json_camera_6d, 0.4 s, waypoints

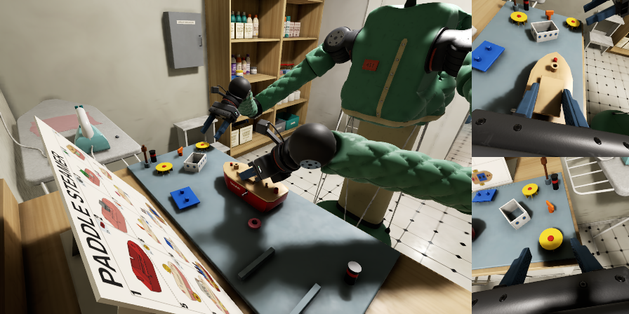R -95 -89 863, -53 84 -15, -71 -34 61, 68. L 40 40 614, -51 30 81, 75 -31 58, 40. Camera 1300, 1 -88 -48
{"right": {"position": [-0.095, -0.089, 0.863], "rotation": [-0.461, -0.429, -0.777, -0.713, -0.341, 0.612], "gripper": 0.068}, "left": {"position": [0.040, 0.040, 0.614], "rotation": [-0.426, -0.903, 0.063, 0.749, -0.312, 0.584], "gripper": 0.040}}

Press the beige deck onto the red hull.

{"right": {"position": [-0.094, -0.090, 0.863], "rotation": [-0.457, -0.431, -0.778, -0.719, -0.337, 0.609], "gripper": 0.068}, "left": {"position": [0.039, 0.056, 0.625], "rotation": [-0.422, -0.905, 0.056, 0.752, -0.315, 0.579], "gripper": 0.030}}
